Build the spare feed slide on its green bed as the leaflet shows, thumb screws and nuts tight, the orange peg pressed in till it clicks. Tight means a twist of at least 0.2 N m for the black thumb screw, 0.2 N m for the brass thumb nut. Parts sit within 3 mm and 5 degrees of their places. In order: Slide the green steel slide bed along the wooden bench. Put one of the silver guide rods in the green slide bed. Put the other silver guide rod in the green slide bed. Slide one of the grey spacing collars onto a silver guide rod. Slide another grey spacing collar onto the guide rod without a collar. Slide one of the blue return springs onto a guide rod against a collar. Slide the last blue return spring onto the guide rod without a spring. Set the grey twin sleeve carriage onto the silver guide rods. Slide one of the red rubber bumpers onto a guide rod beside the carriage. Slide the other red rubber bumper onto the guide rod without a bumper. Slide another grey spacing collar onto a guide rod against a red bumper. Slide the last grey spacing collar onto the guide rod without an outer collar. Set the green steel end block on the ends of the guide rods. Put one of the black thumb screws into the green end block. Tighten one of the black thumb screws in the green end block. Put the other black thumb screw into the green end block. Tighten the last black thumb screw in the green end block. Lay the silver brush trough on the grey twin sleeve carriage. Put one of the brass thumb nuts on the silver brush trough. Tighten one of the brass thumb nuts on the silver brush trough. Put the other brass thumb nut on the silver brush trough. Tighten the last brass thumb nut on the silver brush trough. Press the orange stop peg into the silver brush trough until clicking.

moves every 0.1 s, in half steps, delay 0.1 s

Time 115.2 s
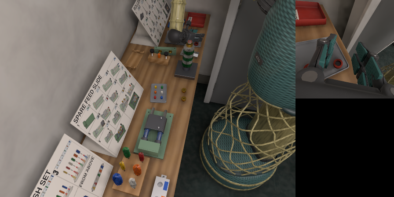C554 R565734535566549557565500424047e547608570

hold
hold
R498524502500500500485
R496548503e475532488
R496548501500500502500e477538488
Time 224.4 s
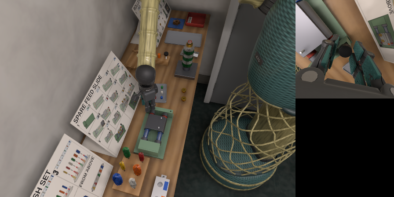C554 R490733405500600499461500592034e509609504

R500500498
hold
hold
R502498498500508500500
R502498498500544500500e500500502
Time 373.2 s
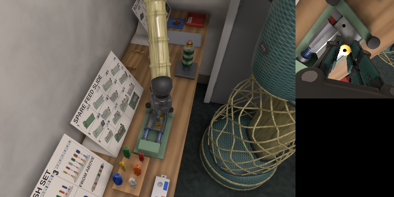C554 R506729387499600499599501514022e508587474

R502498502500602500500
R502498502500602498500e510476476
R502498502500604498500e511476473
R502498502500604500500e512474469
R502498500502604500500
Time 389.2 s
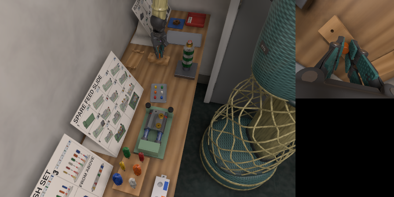C554 R504737500500600500404500472014e525561512

R500500500
hold
hold
R500482498
R500466490500494500500e523474526
R500462455500470500500e518474509
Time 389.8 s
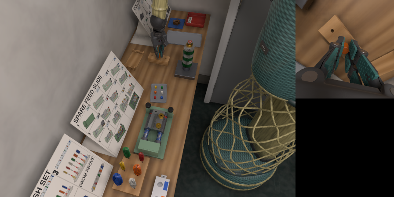C554 R504736500500600500404500472014e526560513

R499470417500446500500e505482481
R494478395500434500500e496492466
R493482389500430500500e492500469
R496486391500428500500e489506476
R498486391498428500500e488510478
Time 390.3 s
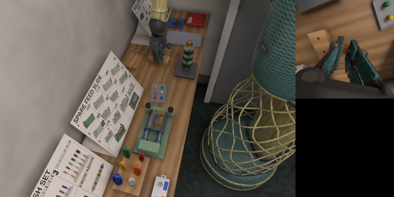C554 R503728478499600501429500430014e527556508

R496486391498428498500
R495486389500428498500
R495486389498428500500e482520471
R495486389498428500500e480522471
R496488391500428500500e478528470
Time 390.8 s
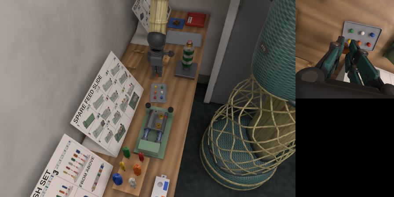C554 R501724448499600500491500400014e522559500

R494488391500428500500
R496486391498428500500
R495484389498430500500e480528461
R498486391500428500500e478536461
R494490395500430500500
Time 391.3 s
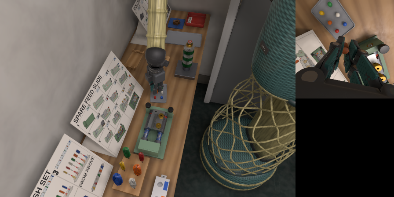C554 R500720417499600500557501418014e517567489

R496506415498444500500
R499520439498462500500
R498524470498480500500e486532482
R499522494
R500514502
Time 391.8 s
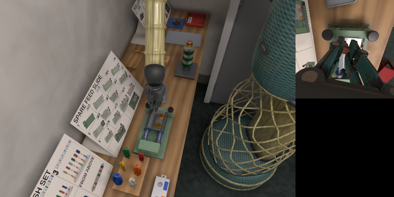C554 R499722397499600500587501452014e512576478

hold
hold
hold
hold
R500504502
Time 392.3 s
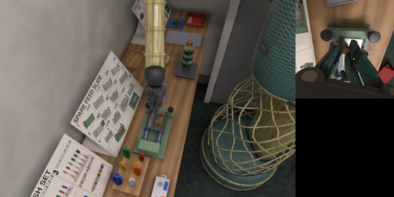C554 R499724397499600499587500452014e511577478

R500508500
R500510500
R500510500
R502510500
R502510498
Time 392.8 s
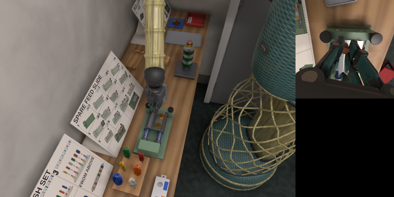C554 R499726397499600499587500451014e511578477

R500510498
R500510500
R502510500
R500512500
R500516500
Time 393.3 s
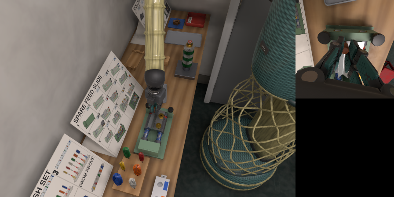C554 R499728397499600499587500451014e510579475

R500518500
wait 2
R500514500
R500512500
R500506500
R500502500
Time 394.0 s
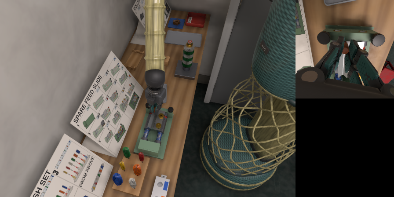C554 R499728397499600499587500451013e510580475

R500500500
R500498500e498504509
R500496500e498504509
Re500500502
hold
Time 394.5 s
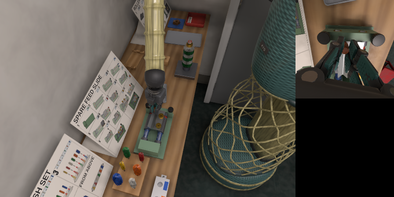C554 R499728397499600499587500451013e510580476

hold
R500500500
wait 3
R500500500500500500510
hold
hold
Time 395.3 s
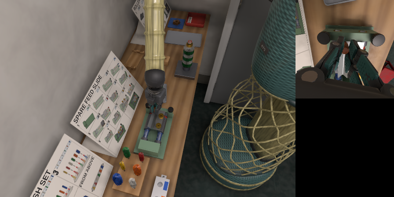C554 R499728397499600499587500451016e510580476

hold
hold
hold
R500486500
R502470502
R508454500
